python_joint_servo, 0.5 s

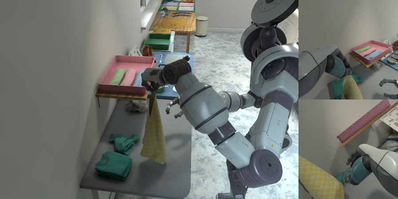R joints -1 15 -31 129 -31 -29 107, 512 50 972, 55 79 -27, 83 -52 18, 40, tips 21 27 153, 30 88 154, 5 88 155. L joints 52 66 -13 122 88 -70 31, 595 273 1278, 3 -46 -89, -94 29 -18, 0, tips 21 -51 154, 30 -63 155, 5 -62 154. Torso joints 535. Base. Camera 456 1285 1892, 13 -82 -56, -99 -15 -1
right.servo_j([-0.011, 0.265, -0.542, 2.247, -0.547, -0.513, 1.862])
right.gripper.move(0.040)
right.move_thumb(0.021, 0.027, 0.153)
right.move_index(0.030, 0.088, 0.154)
right.move_middle(0.005, 0.088, 0.155)
left.servo_j([0.908, 1.144, -0.219, 2.123, 1.528, -1.225, 0.545])
left.gripper.move(0.000)
left.move_thumb(0.021, -0.051, 0.154)
left.move_index(0.030, -0.063, 0.155)
left.move_middle(0.005, -0.062, 0.154)
torso.move(0.535)
base.move(0.000, 0.000, 0.000)

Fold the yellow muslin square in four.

right.servo_j([-0.011, 0.266, -0.542, 2.247, -0.546, -0.513, 1.862])
right.move_thumb(0.021, 0.027, 0.154)
right.move_index(0.030, 0.088, 0.155)
left.servo_j([1.016, 1.137, -0.313, 2.148, 1.386, -1.361, 0.898])
left.move_thumb(0.022, -0.064, 0.149)
left.move_index(0.029, -0.053, 0.152)
left.move_middle(0.006, -0.060, 0.153)
